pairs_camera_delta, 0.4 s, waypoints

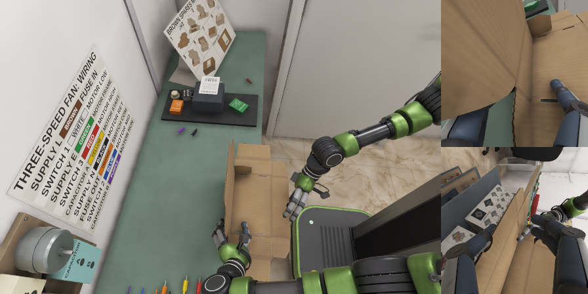R 218 217 825, -52 85 -11, -8 -17 -98, 53, tips 0 -35 145, 12 34 146, -12 34 146. L 15 237 792, -21 -55 81, 90 22 38, 53, tips 0 68 144, 12 0 143, -12 -3 143. Base. Camera 1706, -4 -52 -85

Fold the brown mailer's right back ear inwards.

R: position x=-3 y=+3 z=+1 rotation rx=+0.0 ry=+0.1 rz=+0.0 thumb thumb_x=+0 thumb_y=+0 thumb_z=+0 index index_x=+0 index_y=+0 index_z=+0 middle middle_x=+0 middle_y=+0 middle_z=+0 | L: position x=+5 y=+11 z=+12 rotation rx=-2.1 ry=-2.6 rz=+2.6 grip=+17 thumb thumb_x=+0 thumb_y=+19 thumb_z=-8 index index_x=+0 index_y=+5 index_z=-3 middle middle_x=+0 middle_y=+0 middle_z=+1 | base forward=+0 left=+0 turn_left=+0.0
